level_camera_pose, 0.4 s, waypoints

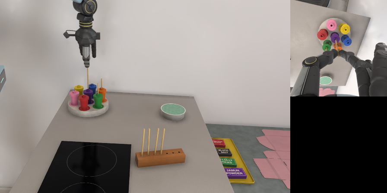R -259 427 1260, -1 99 11, -13 -11 99, 1, tips 0 -14 175, 30 108 170, 0 10 178, -30 96 176. Camera 687, 3 43 90, 100 -7 0
R435607565499599511487489599001t500500500i500500500m500500500r500500500

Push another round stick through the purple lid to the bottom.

R435617565499599511487489599000t500507497m500489495
